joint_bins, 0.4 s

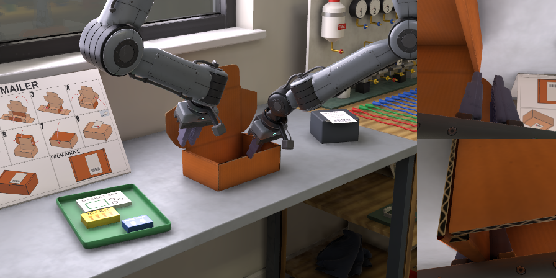R joints -10 12 -41 78 15 -34 18, 358 -87 24, 51 12 -85, -23 97 0, 13. L joints -2 35 -72 104 45 -55 35, 307 145 120, 54 4 -84, -2 100 4, 16. Torso joints 763. Base. Camera -1128 786 659, 85 -42 -32, -44 -90 -1

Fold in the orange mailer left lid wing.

128 128 128 128 128 128 128 9 133 187 145 160 41 155 140 1 128 128 128 128
